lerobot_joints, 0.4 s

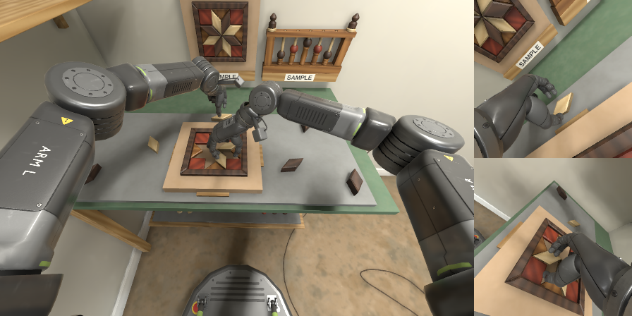R joints 85 22 -84 87 99 -59 -29, 476 41 76, 0 0 -100, 1 100 0, 42, tips 15 18 124, 24 75 126, 6 76 126, -10 41 63, -22 40 56. L joints 102 7 -122 46 95 -42 38, 718 75 67, 0 0 -100, -99 13 0, 43, tips 15 -18 124, 24 -76 125, 6 -76 125, -10 -40 66, -22 -39 60. Torso joints 254. Base. Head 1 47. Camera 111 1 516, 62 1 -78, 1 -100 0
{"right_j1.pos": 85.1, "right_j2.pos": 22.2, "right_j3.pos": -83.9, "right_j4.pos": 87.3, "right_j5.pos": 98.6, "right_j6.pos": -58.9, "right_j7.pos": -29.4, "right_grip.pos": 44, "right_thumb_x.pos": 14.8, "right_thumb_y.pos": 18.3, "right_thumb_z.pos": 124.3, "right_index_x.pos": 24.1, "right_index_y.pos": 75.2, "right_index_z.pos": 125.5, "right_middle_x.pos": 6.0, "right_middle_y.pos": 75.7, "right_middle_z.pos": 125.6, "right_ring_x.pos": -10.3, "right_ring_y.pos": 40.6, "right_ring_z.pos": 62.6, "right_little_x.pos": -22.2, "right_little_y.pos": 39.7, "right_little_z.pos": 55.5, "left_j1.pos": 101.5, "left_j2.pos": 7.0, "left_j3.pos": -122.5, "left_j4.pos": 45.8, "left_j5.pos": 95.5, "left_j6.pos": -41.5, "left_j7.pos": 37.9, "left_grip.pos": 45, "left_thumb_x.pos": 15.1, "left_thumb_y.pos": -18.1, "left_thumb_z.pos": 124.2, "left_index_x.pos": 24.0, "left_index_y.pos": -76.1, "left_index_z.pos": 125.0, "left_middle_x.pos": 6.0, "left_middle_y.pos": -76.0, "left_middle_z.pos": 125.3, "left_ring_x.pos": -10.2, "left_ring_y.pos": -40.4, "left_ring_z.pos": 66.2, "left_little_x.pos": -21.5, "left_little_y.pos": -38.9, "left_little_z.pos": 59.7, "t1.pos": 254.0, "forward.pos": 0.0, "left.pos": 0.0, "turn_left.pos": 0.0, "pan.pos": 0.8, "tilt.pos": 47.2}

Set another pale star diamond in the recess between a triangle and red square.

{"right_j1.pos": 86.3, "right_j2.pos": 42.2, "right_j3.pos": -86.7, "right_j4.pos": 104.0, "right_j5.pos": 89.8, "right_j6.pos": -52.8, "right_j7.pos": -9.9, "right_grip.pos": 44, "right_thumb_x.pos": 15.0, "right_thumb_y.pos": 18.1, "right_thumb_z.pos": 124.3, "right_index_x.pos": 24.0, "right_index_y.pos": 75.2, "right_index_z.pos": 125.5, "right_middle_x.pos": 6.0, "right_middle_y.pos": 75.8, "right_middle_z.pos": 125.5, "right_ring_x.pos": -10.3, "right_ring_y.pos": 40.6, "right_ring_z.pos": 64.6, "right_little_x.pos": -21.2, "right_little_y.pos": 39.5, "right_little_z.pos": 58.2, "left_j1.pos": 100.9, "left_j2.pos": 6.6, "left_j3.pos": -122.2, "left_j4.pos": 45.5, "left_j5.pos": 93.5, "left_j6.pos": -41.5, "left_j7.pos": 40.2, "left_grip.pos": 45, "left_thumb_x.pos": 15.2, "left_thumb_y.pos": -17.4, "left_thumb_z.pos": 124.2, "left_index_x.pos": 23.9, "left_index_y.pos": -76.1, "left_index_z.pos": 125.0, "left_middle_x.pos": 6.0, "left_middle_y.pos": -75.3, "left_middle_z.pos": 125.2, "left_ring_x.pos": -10.3, "left_ring_y.pos": -40.4, "left_ring_z.pos": 66.1, "left_little_x.pos": -21.4, "left_little_y.pos": -38.9, "left_little_z.pos": 59.7, "t1.pos": 254.4, "forward.pos": -0.1, "left.pos": 0.0, "turn_left.pos": 0.0, "pan.pos": 0.8, "tilt.pos": 47.2}
